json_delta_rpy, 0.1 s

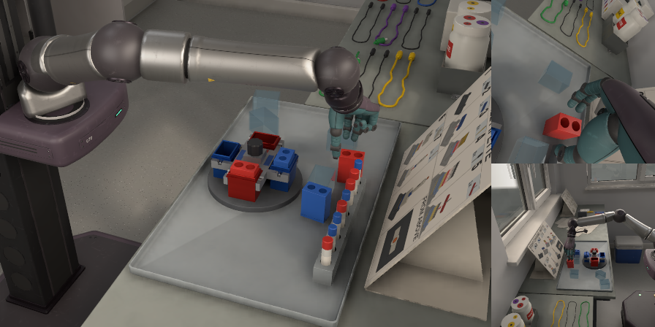R 683 53 99, 0 0 -100, 14 99 0, 56, tips 15 11 124, 24 82 125, 7 82 125, -10 40 66, -21 39 59. Base. Camera 882 -968 778, -30 76 -58, 93 36 -1

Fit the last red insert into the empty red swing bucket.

{"arm": {"position": {"x": 4.1, "y": 2.7, "z": -1.4}, "rotation": {"roll": 0.0, "pitch": 0.0, "yaw": 3.4}}}
